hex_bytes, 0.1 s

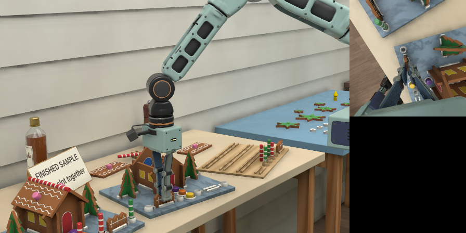R -43 502 1350, 0 100 0, -63 0 78, 7. Base. Camera 549, -1 22 98, 100 3 0

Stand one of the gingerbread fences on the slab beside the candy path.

806802800800800800DED800800800
